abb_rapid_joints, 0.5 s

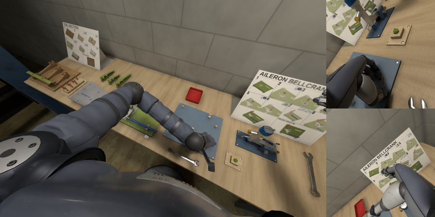R joints -10 58 44 131 -110 75 -81, 462 -384 359, 58 69 -43, 63 -72 -29, 96, tips 15 -12 123, 21 106 124, 4 106 125, -13 107 122, -28 104 102. L joints 67 4 -113 106 24 -61 75, 334 -147 -4, -1 0 -100, -63 77 0, 2, tips 18 -34 106, 19 -57 108, 7 -43 68, -10 -40 61, -21 -40 55. Torso joints 761. Base. Head 17 56. Camera 118 20 613, 54 16 -83, 29 -96 0
T_ROB_R: MoveAbsJ [-10.3,58.2,44.0,130.7,-110.1,75.4,-81.0], vmax, fine, tool0;
T_ROB_R: g_MoveTo 96.0;
T_ROB_R: Set_thumb [14.9,-12.0,123.1];
T_ROB_R: Set_index [21.1,105.6,124.2];
T_ROB_R: Set_middle [3.9,106.3,125.3];
T_ROB_R: Set_ring [-12.5,106.7,121.6];
T_ROB_R: Set_little [-28.2,104.4,102.2];
T_ROB_L: MoveAbsJ [67.4,3.5,-112.6,106.5,23.9,-60.7,75.1], vmax, fine, tool0;
T_ROB_L: g_MoveTo 1.6;
T_ROB_L: Set_thumb [18.1,-33.7,106.2];
T_ROB_L: Set_index [19.0,-57.4,107.9];
T_ROB_L: Set_middle [6.5,-43.3,67.9];
T_ROB_L: Set_ring [-9.8,-40.1,60.7];
T_ROB_L: Set_little [-21.2,-39.9,54.9];
Set_torso [761.1];
Set_base [0.0,0.0,0.0];
Set_head [16.8,55.7];

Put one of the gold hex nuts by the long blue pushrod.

T_ROB_R: MoveAbsJ [-10.2,58.3,44.0,130.7,-110.2,75.5,-80.9], vmax, fine, tool0;
T_ROB_L: MoveAbsJ [67.9,7.8,-108.5,116.3,23.7,-75.2,84.4], vmax, fine, tool0;
T_ROB_L: g_MoveTo 0.0;
T_ROB_L: Set_thumb [18.2,-37.9,103.9];
T_ROB_L: Set_index [19.8,-51.7,105.4];
T_ROB_L: Set_middle [6.6,-43.3,64.5];
T_ROB_L: Set_ring [-9.8,-41.5,56.6];
T_ROB_L: Set_little [-21.3,-41.0,52.6];
Set_base [0.2,0.0,0.0];
